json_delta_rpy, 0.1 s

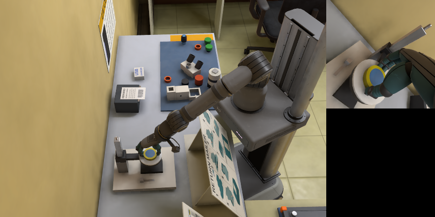R 552 42 129, 1 -3 -100, 91 -41 2, 46, tips 13 7 105, 18 65 105, 3 65 105. Base. Camera 792 703 1225, -27 -59 -76, -89 45 -3

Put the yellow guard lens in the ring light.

{"arm": {"grip": 0.59}}
